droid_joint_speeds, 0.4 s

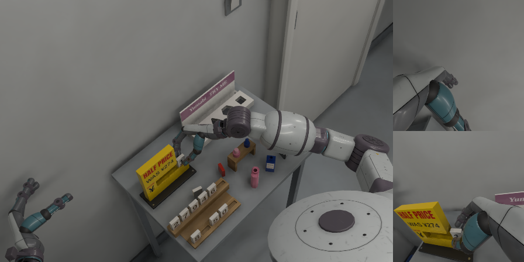R joints 68 41 -44 107 63 -51 55, 749 -34 92, -9 72 -69, 99 11 -2, 28, tips 21 34 153, 30 82 155, 6 82 154. L joints 54 23 29 115 66 -80 75, 721 392 373, 44 -90 0, -88 -43 22, 119, tips 21 13 152, 30 -130 154, 6 -130 154. Torso joints 445. Camera 3 323 1346, 51 -30 -80, -59 -80 -8

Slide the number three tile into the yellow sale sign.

[0.02, 0.08, 0.05, 0.00, 0.13, -0.02, -0.07, 0.77, 0.000, 0.000, 0.000, 0.000, 0.000, 0.000, 0.000, 0.000, 0.000, 0.00, 0.00, 0.00, 0.00, 0.00, 0.00, 0.00, 0.00, 0.000, 0.000, 0.000, 0.000, 0.000, 0.000, 0.000, 0.000, 0.000, 0.000]
